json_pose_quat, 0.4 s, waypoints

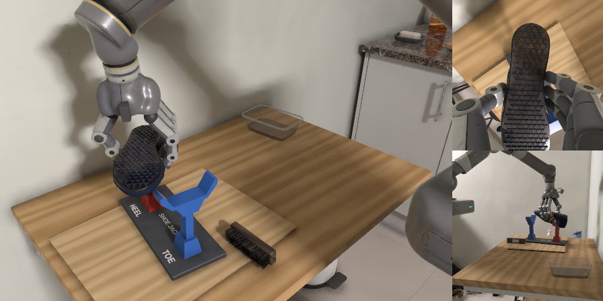R 623 327 189, 13 -15 -98, -53 -85 6, 67, tips 0 -50 176, 30 38 178, 0 40 178, -30 48 178. Base. Camera -43 613 588, 70 -52 -49, -60 -80 -1
{"arm": {"position": [0.623, 0.327, 0.189], "rotation": [0.054, 0.957, -0.272, 0.083], "gripper": 0.067, "thumb": [0.000, -0.050, 0.176], "index": [0.030, 0.038, 0.178], "middle": [0.000, 0.040, 0.178], "ring": [-0.030, 0.048, 0.178]}, "base": [0.000, 0.000, 0.000]}

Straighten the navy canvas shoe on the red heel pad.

{"arm": {"position": [0.623, 0.328, 0.190], "rotation": [0.054, 0.958, -0.271, 0.083], "gripper": 0.052, "thumb": [0.000, -0.023, 0.171], "index": [0.030, 0.024, 0.175], "middle": [0.000, 0.026, 0.176], "ring": [-0.030, 0.033, 0.177]}}
